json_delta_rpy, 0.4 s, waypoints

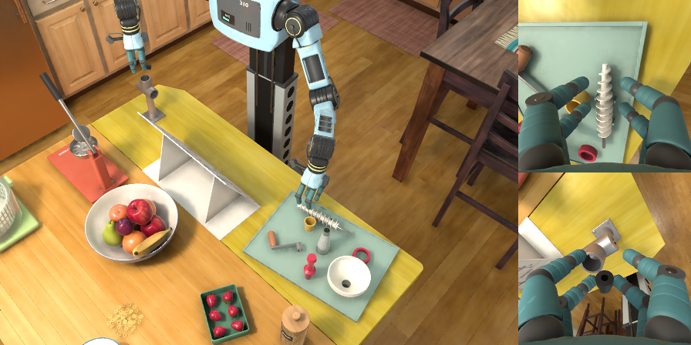R 412 -235 234, 9 12 -99, -67 -73 -15, 42, tips 19 -29 131, 19 29 131, -19 17 130, -19 -17 130. L 436 540 69, 21 1 -98, -98 -4 -21, 36, tips 19 26 131, 19 -26 131, -19 -26 131, -19 27 131. Base. Camera 1296 966 1360, -51 -37 -77, -60 80 1

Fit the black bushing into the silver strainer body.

{"right": {"position": {"x": -3.9, "y": -52.2, "z": -36.3}, "rotation": {"roll": 2.2, "pitch": 4.0, "yaw": -27.5}, "index": {"index_x": 0.0, "index_y": 0.1, "index_z": -0.1}, "middle": {"middle_x": 0.0, "middle_y": -18.0, "middle_z": -7.9}, "ring": {"ring_x": 0.0, "ring_y": 17.9, "ring_z": -7.9}}, "left": {"position": {"x": 0.1, "y": 0.1, "z": 0.0}, "thumb": {"thumb_x": 0.0, "thumb_y": -0.2, "thumb_z": 0.0}, "index": {"index_x": 0.0, "index_y": -0.1, "index_z": 0.0}, "middle": {"middle_x": 0.0, "middle_y": -0.8, "middle_z": 0.3}, "ring": {"ring_x": 0.0, "ring_y": 0.1, "ring_z": 0.0}}, "base": {"forward": -0.1, "left": -0.1, "turn_left": 0.0}}
